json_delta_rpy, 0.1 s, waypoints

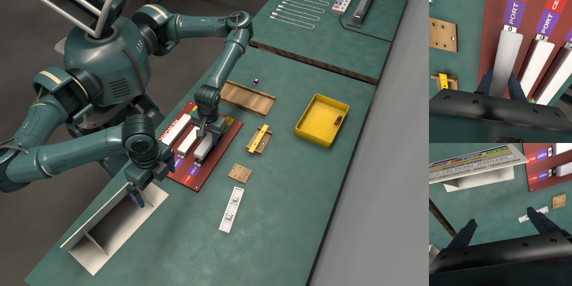R 459 -269 994, 0 0 -100, 0 100 0, 110. L 407 37 822, -1 0 -100, -100 -9 1, 33. Base. Camera 810 -506 1682, -35 50 -79, 83 56 -1

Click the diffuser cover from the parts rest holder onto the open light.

{"right": {"position": {"x": -0.4, "y": 0.6, "z": -0.2}}, "left": {"position": {"x": 0.7, "y": -0.7, "z": -14.2}, "rotation": {"roll": -0.4, "pitch": -0.1, "yaw": 0.0}, "grip": 0.20}, "base": {"forward": -0.1, "left": -0.2, "turn_left": 0.0}}
